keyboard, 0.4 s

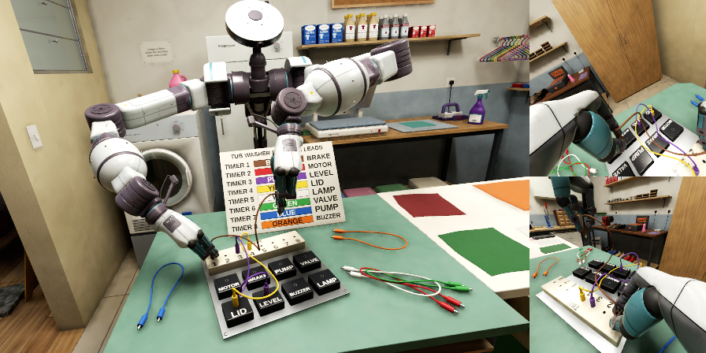R -185 474 686, 43 86 28, 59 -2 -81, 0, tips 23 43 153, 27 69 155, 8 56 79. L 21 318 657, -12 99 -3, -11 2 99, 0, tips 23 -46 153, 24 -73 155, 9 -55 78. Base. Camera 536, -2 35 94, 100 7 0

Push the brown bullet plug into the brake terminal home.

R> f7
